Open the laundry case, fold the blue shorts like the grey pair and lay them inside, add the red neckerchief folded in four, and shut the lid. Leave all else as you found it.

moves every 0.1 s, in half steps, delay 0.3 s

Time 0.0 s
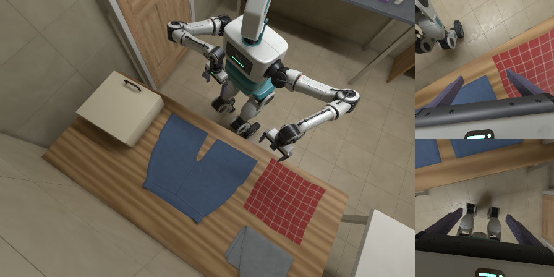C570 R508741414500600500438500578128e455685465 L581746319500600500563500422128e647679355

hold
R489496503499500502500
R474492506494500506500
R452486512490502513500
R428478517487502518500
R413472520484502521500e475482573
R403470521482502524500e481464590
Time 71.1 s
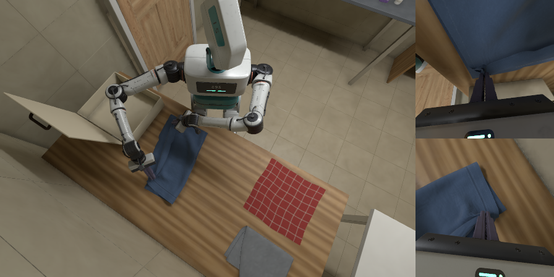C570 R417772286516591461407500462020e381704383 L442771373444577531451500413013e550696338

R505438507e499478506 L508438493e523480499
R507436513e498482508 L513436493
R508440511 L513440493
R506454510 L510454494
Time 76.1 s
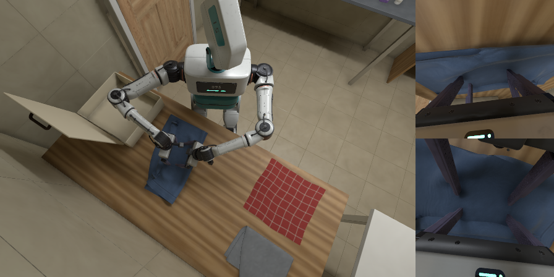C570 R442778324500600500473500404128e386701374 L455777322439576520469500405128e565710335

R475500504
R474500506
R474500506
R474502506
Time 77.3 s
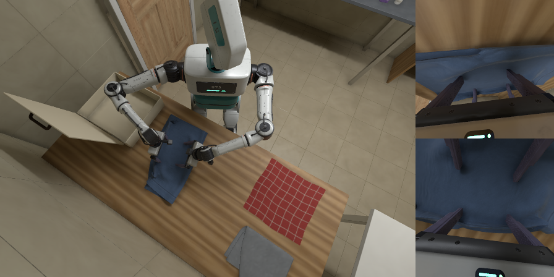C570 R427778328500600500474500404128e380702385 L455777322439576520469500405128e565710335

hold
hold
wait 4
R490502501
R485502503
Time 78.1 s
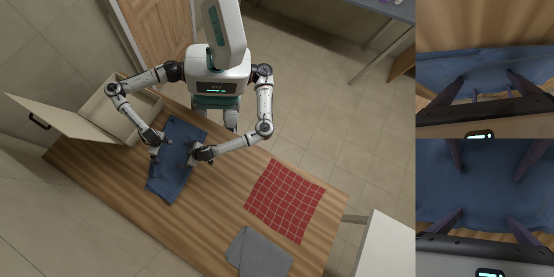C570 R428778328500600500473500404128e380702385 L455777322439576520469500405128e565710335

R479500504
R476500505
R475500507
R475502507
R474502506
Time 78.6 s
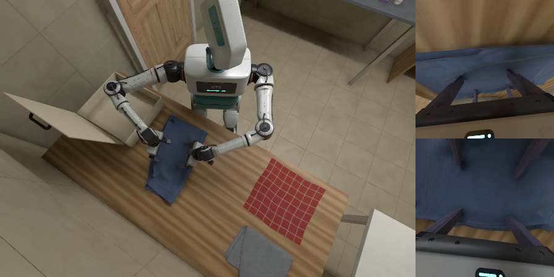C570 R424778328500600500474500404128e378703388 L455777322439576520469500405128e565710335

R474500506
R475500507
R476502505
R479502504
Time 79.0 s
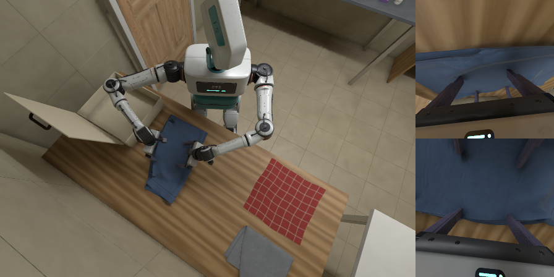C570 R419778330500600500473500404128e376703392 L455777322439576520469500405128e565710335

R482500504
R486500504
R490500501
hold
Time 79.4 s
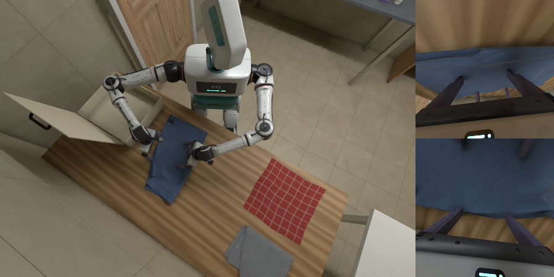C570 R415778331500600500473500404128e375704395 L455777322439576520469500405128e565710335

R498500499
hold
hold
R500488496500500500497e503492495
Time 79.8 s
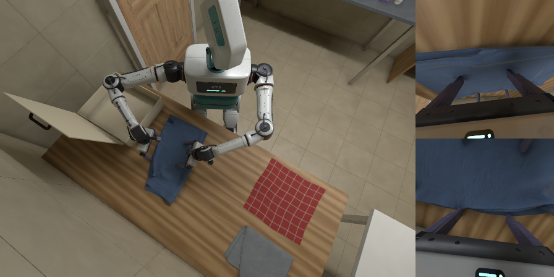C570 R412778332500600500473500404128e375704396 L455777322439576520469500405128e565710335

R500474491500500500488e502484497
R500458484
R502450476500500500474
R504462468500504500500
R506480460500508500486
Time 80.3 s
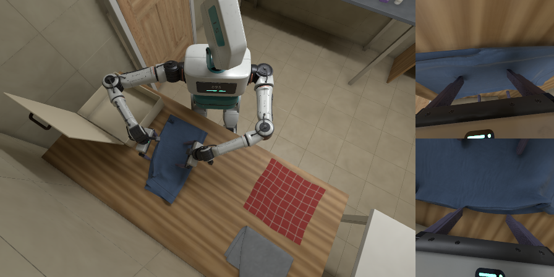C570 R412774330500600500473500404118e375702396 L455777322439576520469500405128e565711335

R507490456500508500500
R508492449500508500485
R509492443500510500500
R512494438500510500486
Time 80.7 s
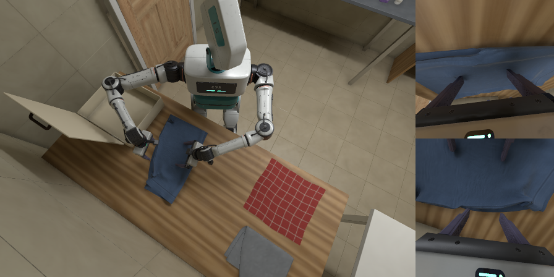C570 R413767323500600500470500405088e377700390 L455777322439576520469500405128e566711335

R514496434500510500500
R514496430499510502486
R516496422497508501500e548490440
R517498418498508499487e556492437
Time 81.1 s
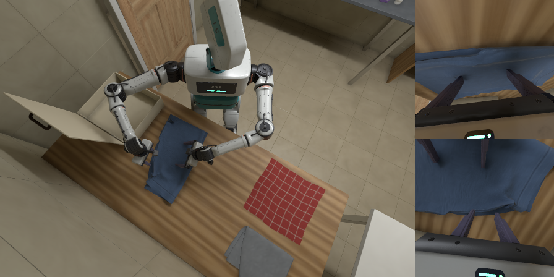C570 R416765308500600501462501407059e385698376 L455777322439577520469500405128e566711335

R516498415498510499500e564498435
R516500419499508502494e569504438
R514500434499506502500e563500453
R509502455497504501500e544504467
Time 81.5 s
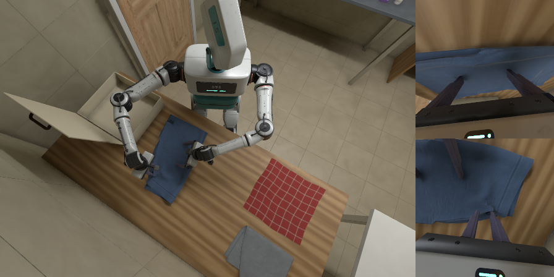C570 R418764293501600501457501410031e393697366 L455777322439576520469500405128e565710335

R505500475
hold
R498500499
hold
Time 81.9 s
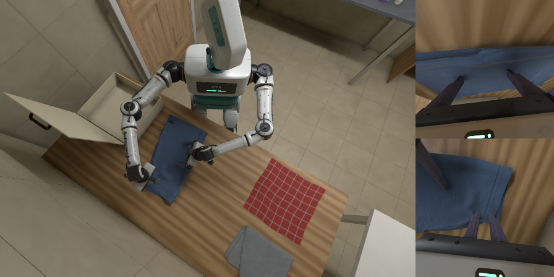C570 R421764281500600501453501412025e406697355 L455777322439576520469500405128e565710335

hold
hold
R503516490500500500497
R506532485
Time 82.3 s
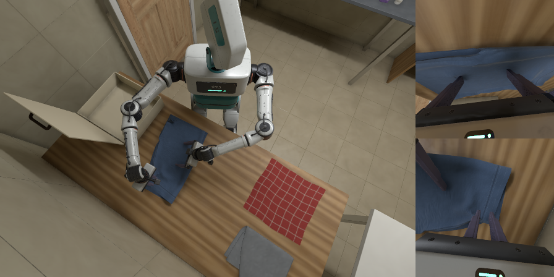C570 R421764281500600500453500412025e407698354 L455777322439576520469500405128e565710335

R506542485
R503542486
R499540490
R497530498
